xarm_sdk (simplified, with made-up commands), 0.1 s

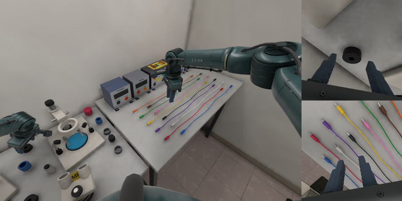R 593 -164 962, 0 0 -100, 99 12 0, 28. L 508 552 805, 8 49 -87, -99 16 0, 59. Base. Camera 113 -10 1371, 75 -9 -65, -12 -99 0
right.set_servo_cartesian([592.9, -163.5, 962.1, 179.9, 0.1, 97.0])
right.set_gripper_position(215)
left.set_servo_cartesian([507.8, 552.4, 804.5, -179.9, 29.9, -99.2])
left.set_gripper_position(460)
base.move(0.0, 0.0, 0.0)

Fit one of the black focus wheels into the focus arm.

right.set_servo_cartesian([592.6, -163.5, 962.3, 179.8, 0.1, 97.0])
left.set_servo_cartesian([509.1, 563.4, 784.5, -179.9, 30.0, -99.3])
base.move(0.0, 0.1, 0.0)
